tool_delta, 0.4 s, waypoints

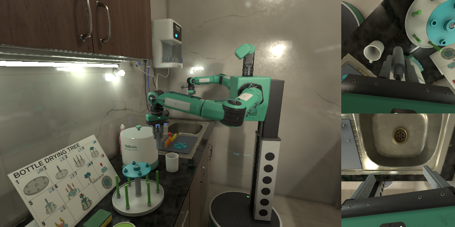R 202 320 1844, 0 100 0, 17 0 99, 110. L -72 342 917, 0 100 1, -93 1 -38, 27. Base. Camera 609, 0 23 97, 100 2 0

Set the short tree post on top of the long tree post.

R500500500 L604621473499500443473 B500500500
